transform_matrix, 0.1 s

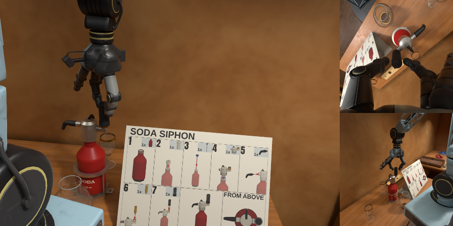R 467 37 319, 2 2 -100, 60 80 3, 36, tips 0 -31 176, 30 125 157, 0 29 178, -30 125 157. Camera -153 -309 632, 88 22 -43, 27 -96 7
matrix: -0.802 0.597 0.022 0.467 0.597 0.802 0.016 0.037 -0.008 0.026 -1.000 0.319; gripper: 0.036; thumb: 0.000 -0.031 0.176; index: 0.030 0.125 0.157; middle: 0.000 0.029 0.178; ring: -0.030 0.125 0.157

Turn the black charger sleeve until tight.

matrix: -0.961 0.277 0.015 0.468 0.278 0.960 0.024 0.037 -0.008 0.027 -1.000 0.319; middle: 0.000 0.030 0.178
